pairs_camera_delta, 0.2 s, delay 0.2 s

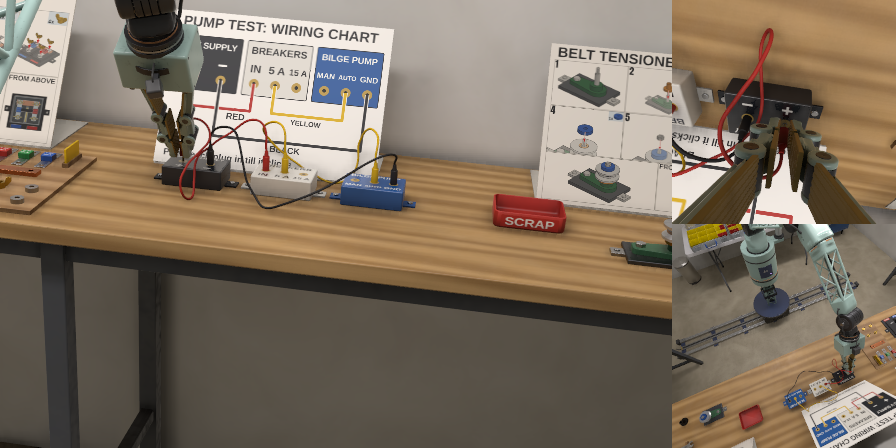R -274 -143 1678, 3 61 79, -99 -9 11, 11. Camera 586, 7 -93 -37

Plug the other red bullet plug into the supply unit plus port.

position x=+0 y=+9 z=+3 rotation rx=-0.2 ry=+0.1 rz=+0.0 grip=-11
